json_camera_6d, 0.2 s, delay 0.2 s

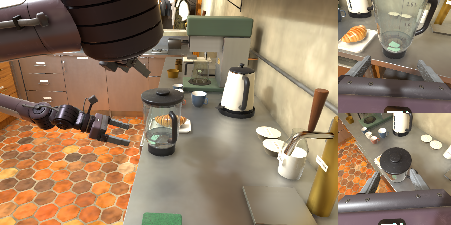R -97 -122 713, 46 32 83, 80 27 -54, 70. L -155 77 887, 91 30 29, 15 41 -90, 110. Camera 513, 2 -91 -41
{"right": {"position": [-0.097, -0.122, 0.713], "rotation": [0.396, -0.908, 0.138, 0.796, 0.265, -0.543], "gripper": 0.070}, "left": {"position": [-0.155, 0.077, 0.887], "rotation": [0.385, -0.863, -0.326, 0.155, 0.409, -0.899], "gripper": 0.110}}

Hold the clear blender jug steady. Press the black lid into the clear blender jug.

{"right": {"position": [-0.096, -0.122, 0.713], "rotation": [0.397, -0.908, 0.138, 0.796, 0.266, -0.543], "gripper": 0.070}, "left": {"position": [-0.158, 0.076, 0.886], "rotation": [0.385, -0.863, -0.327, 0.156, 0.410, -0.899], "gripper": 0.110}}
